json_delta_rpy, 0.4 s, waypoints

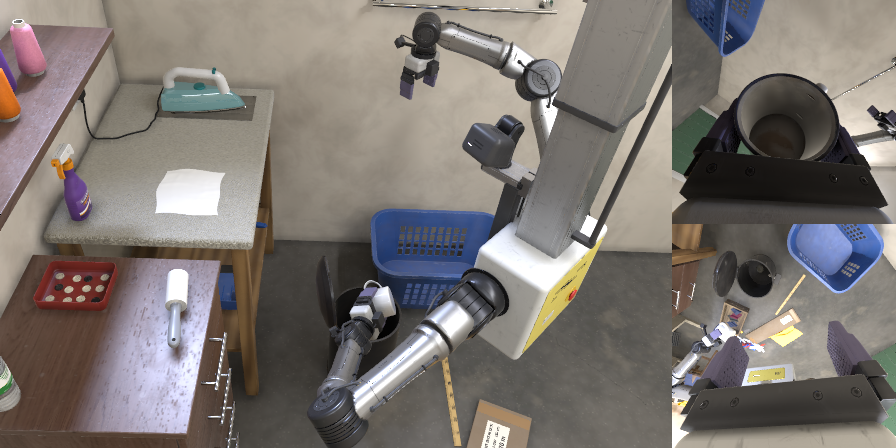R 549 -185 1114, 0 0 -100, 0 -100 0, 94. L 311 204 675, 36 -91 -21, 50 0 87, 81. Base. Camera -326 1093 1996, 49 -54 -68, -71 -70 5

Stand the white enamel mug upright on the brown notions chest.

{"right": {"position": {"x": 0.2, "y": -0.1, "z": 0.2}}, "left": {"position": {"x": 9.1, "y": 139.7, "z": 87.9}, "rotation": {"roll": 18.1, "pitch": -14.6, "yaw": -2.3}, "grip": 0.76}, "base": {"forward": 0.1, "left": 0.1, "turn_left": 0.0}}
